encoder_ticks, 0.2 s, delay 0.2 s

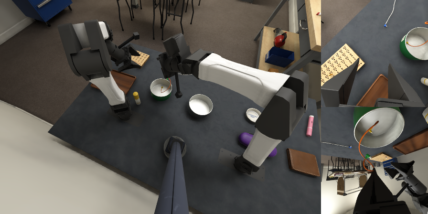R joints 66 23 84 24 98 7, 291 175 140, 43 62 -66, -82 57 0, 0. L joints -37 -4 123 57 56 83, 341 349 112, 38 -41 -83, -85 -52 -14, 75. Camera -103 25 624, 40 18 -90, 40 -92 0
2800,2309,3006,2325,3165,2129,0,1625,2003,3444,2700,2689,2993,75

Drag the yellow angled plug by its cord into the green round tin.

2798,2331,3105,2206,3164,2129,0,1625,2003,3444,2700,2689,2993,75
